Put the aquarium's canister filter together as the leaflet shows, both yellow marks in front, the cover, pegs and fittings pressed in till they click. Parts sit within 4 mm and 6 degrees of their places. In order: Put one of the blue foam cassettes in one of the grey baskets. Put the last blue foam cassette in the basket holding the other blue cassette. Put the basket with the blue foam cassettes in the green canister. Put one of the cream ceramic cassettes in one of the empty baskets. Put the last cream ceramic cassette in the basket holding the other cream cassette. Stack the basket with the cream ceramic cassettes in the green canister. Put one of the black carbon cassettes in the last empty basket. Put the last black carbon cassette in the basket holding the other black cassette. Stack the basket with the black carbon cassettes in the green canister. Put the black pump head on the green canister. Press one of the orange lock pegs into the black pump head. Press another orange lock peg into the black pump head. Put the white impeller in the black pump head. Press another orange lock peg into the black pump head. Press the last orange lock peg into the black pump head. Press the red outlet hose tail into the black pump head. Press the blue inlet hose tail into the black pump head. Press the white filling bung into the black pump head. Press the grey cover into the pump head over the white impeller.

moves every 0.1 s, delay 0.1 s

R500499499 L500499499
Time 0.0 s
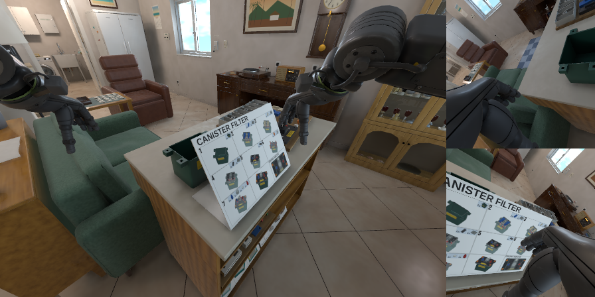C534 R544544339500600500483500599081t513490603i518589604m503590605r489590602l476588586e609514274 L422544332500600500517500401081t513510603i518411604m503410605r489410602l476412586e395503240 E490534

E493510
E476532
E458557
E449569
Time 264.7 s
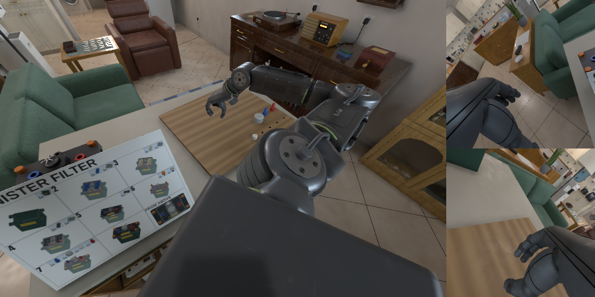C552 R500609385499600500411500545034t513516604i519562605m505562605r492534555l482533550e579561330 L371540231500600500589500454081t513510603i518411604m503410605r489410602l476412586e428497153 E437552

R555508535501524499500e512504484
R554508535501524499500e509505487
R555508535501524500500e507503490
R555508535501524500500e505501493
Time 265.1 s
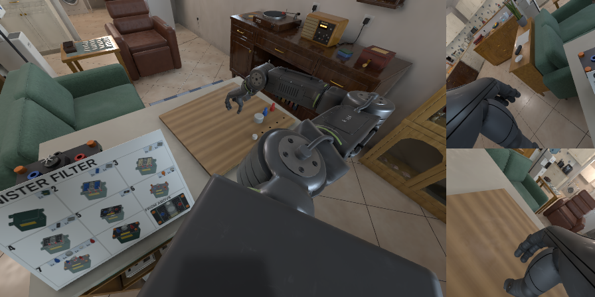C552 R518612398500600500427500568034t513516604i519562605m505562605r492534555l482533550e583562325 L371540231500600500589500455081t513510603i518411604m503410605r489410602l476412586e428497153 E437552

R555508535500525499500e503502495
R555508535500525499500
R554508535501525499500
R554508535501524499500
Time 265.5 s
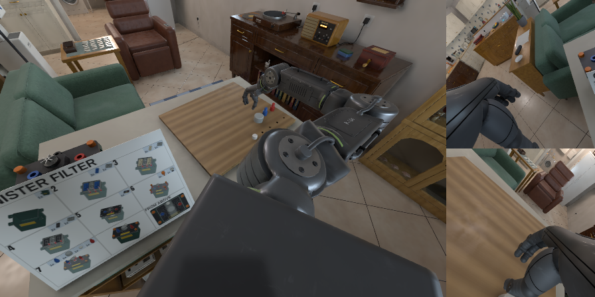C552 R537615410499600499450500586034t513516604i519562605m505562605r492534555l482533550e583563324 L371539231500600500589500455081t513510603i518411604m503410605r489410602l476412586e428497153 E437552

R554508535501524499500
R554508535501524499500e490501513
R552508533501524499500e488502515
R549507531501522499500
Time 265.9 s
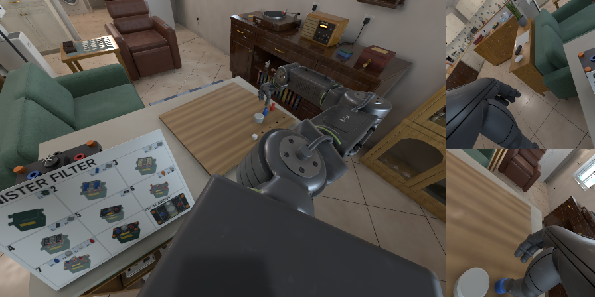C552 R556618421499600499476501597034t513516604i519562605m505562605r492534555l482533550e581563328 L371539231500600500589500455081t513510603i518411604m503410605r489410602l476412586e428497153 E437552

R541505526501518499500
R531502521501514499500
R518500513501509499500
R509499506
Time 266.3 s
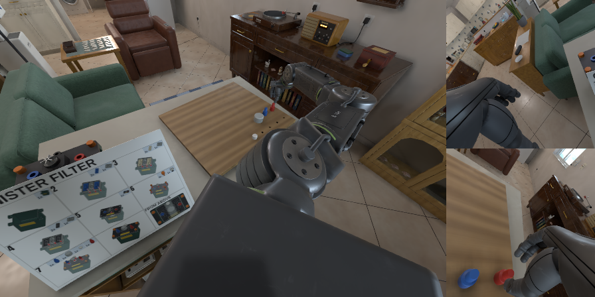C552 R568620429499600499494501600034t513516604i519562605m505562605r492534555l482533550e576563333 L371539231500600500589500455081t513510603i518411604m503410605r489410602l476412586e428497153 E437552

hold
hold
R500499499501500500500
hold
R500499499
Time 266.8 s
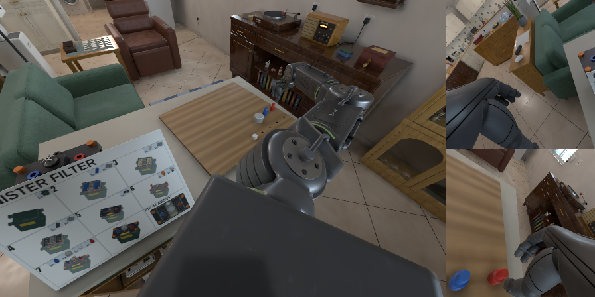C552 R568620430500600500495500600034t513516604i519562605m505562605r492534555l482533550e576563333 L371539231500600500589500455081t513510603i518411604m503410605r489410602l476412586e428497153 E437552

R500504499
R500514499
R500525499
R500533499
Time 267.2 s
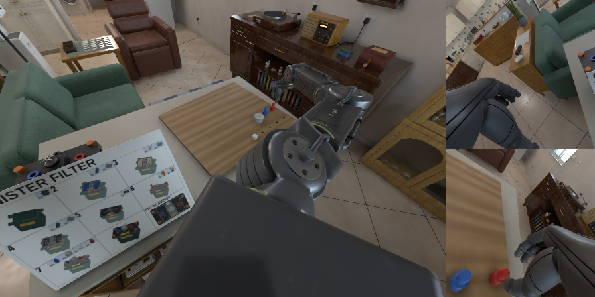C552 R568623430500600500495500600034t513516604i519562605m505562605r492534555l482533550e575564334 L371539231500600500589500455081t513510603i518411604m503410605r489410602l476412586e428497153 E437552

R500533499
R499527499
R500518498
hold
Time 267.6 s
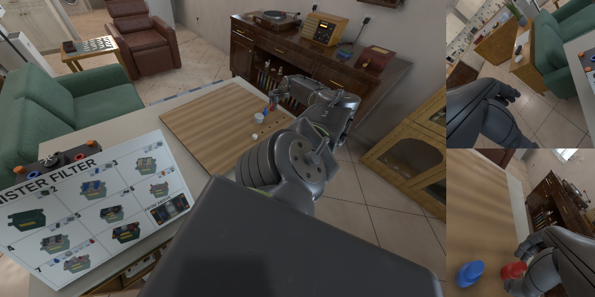C552 R568634430500600500495500600034t513516604i519562605m505562605r492534555l482533550e572568336 L371539231500600500589500455081t513510603i518411604m503410605r489410602l476412586e428497153 E437552

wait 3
R500499499
hold
Rt500505500i501495500m500495500
hold
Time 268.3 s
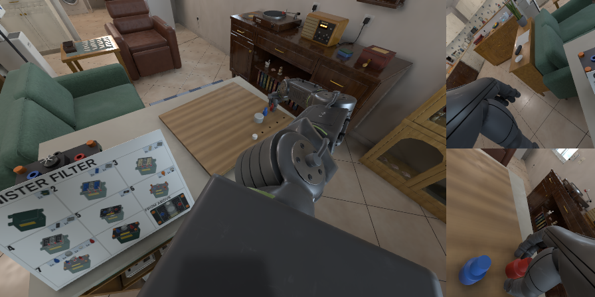C552 R568636430500600500495500600033t513516604i519562605m505562605r492534555l482533550e572568336 L371539231500600500589500455081t513510603i518411604m503410605r489410602l476412586e428497153 E437552

Rt500505500i500495500m500495500
Rt500504500i500495500m500495500
Rt500504500i500495500m500495500
Rt500504500i500495500m500495500
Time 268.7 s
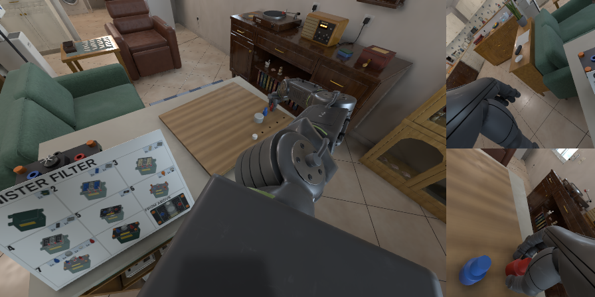C552 R568636430500600500495500600021t513522605i520555605m505556605r492534555l482533550e572568336 L371539231500600500589500455081t513510603i518411604m503410605r489410602l476412586e428497153 E437552

Rt500499500i500495500m500500499
Rt500502499i500499499m500498499
Rt501513496i499495498m500493497r500500499l500500499
Rt502524492i498491497m500489496r500500498l500500498
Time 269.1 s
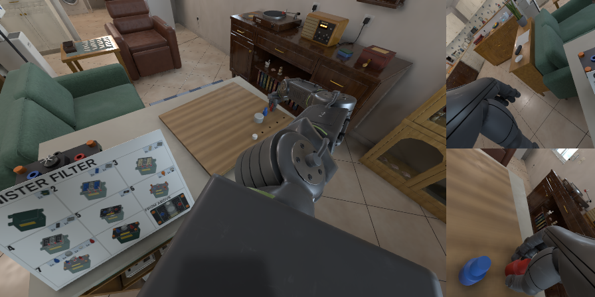C552 R568636430500600500495500600019t513522605i520553605m505555605r492534555l482533550e572568336 L371539231500600500589500455081t513510603i518411604m503410605r489410602l476412586e428497153 E437552

Rt502522493l501500498
Ri498490497r500500498l501500498
R501494499m499489495r500500498l501500498
R501486499r500500498
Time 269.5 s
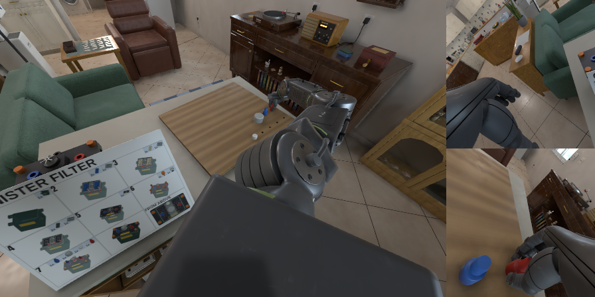C552 R568636430500600500495500600017t513524604i520552605m505554605r492534553l483533548e572568336 L371539231500600500589500455081t513510603i518411604m503410605r489410602l476412586e428497153 E437552

R496475498500498500500t501520493r500500498l500500498
R487464495500496500500
R473460492500494500500m500489496r500500498l500500498
R458461488500492500500t502522492i498489496m500488496r500500498e511489492
